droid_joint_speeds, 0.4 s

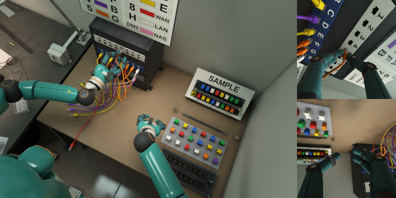R joints 60 83 -54 124 57 -56 -38, 508 -270 195, 62 15 -77, -23 97 0, 31, tips 0 -25 146, 12 23 146, -12 23 146. L joints 73 24 -65 85 -26 -68 -58, 677 -15 293, 100 -6 6, -2 53 85, 10, tips 0 4 145, 12 -14 143, -12 -33 146. Torso joints 481. Base. Camera 160 -395 1171, 40 17 -90, 46 -89 3

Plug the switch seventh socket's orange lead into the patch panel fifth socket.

[0.00, -0.01, 0.00, -0.01, 0.00, 0.00, -0.01, 0.76, 0.000, 0.000, 0.000, 0.000, 0.000, 0.000, 0.000, 0.000, 0.000, 0.01, -0.01, 0.01, -0.08, -0.01, 0.07, 0.03, 1.00, 0.000, 0.000, 0.000, 0.000, 0.000, 0.000, 0.000, 0.000, 0.000, 0.000, 0.000, 0.000, 0.000]
